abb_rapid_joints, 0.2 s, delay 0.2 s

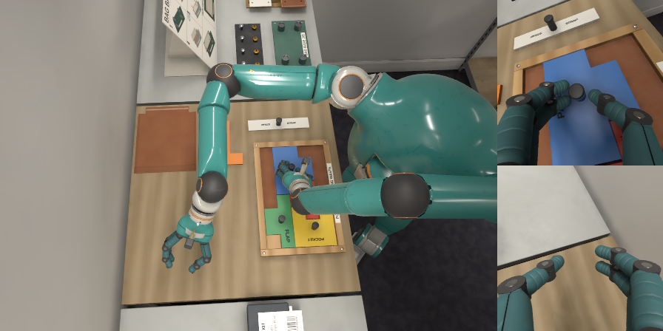R joints 82 76 -59 100 -118 53 -66, 664 -271 152, 69 15 -70, 41 -88 22, 41, tips 0 -30 145, 12 28 146, -12 28 146. L joints 145 -6 -131 89 -128 -37 -63, 218 -254 32, -52 -49 -70, -48 85 -23, 23, tips 0 20 145, 12 -22 147, -12 -19 146. Torso joints 436. Base. Camera 701 -30 1158, -32 -27 -91, -67 74 2
T_ROB_R: MoveAbsJ [82.4,75.6,-59.0,100.4,-118.0,52.5,-66.4], vmax, fine, tool0;
T_ROB_R: g_MoveTo 40.5;
T_ROB_R: Set_thumb [0.0,-29.8,144.9];
T_ROB_R: Set_index [11.5,27.6,146.3];
T_ROB_R: Set_middle [-11.5,28.1,146.3];
T_ROB_L: MoveAbsJ [144.8,-5.6,-130.6,88.8,-127.9,-37.0,-63.4], vmax, fine, tool0;
T_ROB_L: g_MoveTo 23.2;
T_ROB_L: Set_thumb [0.0,19.6,145.4];
T_ROB_L: Set_index [11.5,-22.1,147.0];
T_ROB_L: Set_middle [-11.5,-19.4,146.4];
Set_torso [435.9];
Set_base [0.0,0.0,0.0];

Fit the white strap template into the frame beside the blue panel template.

T_ROB_R: g_MoveTo 40.6;
T_ROB_R: Set_thumb [0.0,-29.6,144.9];
T_ROB_R: Set_index [11.5,27.6,146.2];
T_ROB_R: Set_middle [-11.5,27.8,146.2];
T_ROB_L: MoveAbsJ [148.2,-2.7,-130.3,91.1,-128.6,-39.0,-61.9], vmax, fine, tool0;
T_ROB_L: g_MoveTo 41.1;
T_ROB_L: Set_thumb [0.0,29.4,145.5];
T_ROB_L: Set_index [11.5,-28.1,147.0];
T_ROB_L: Set_middle [-11.5,-28.4,146.4];
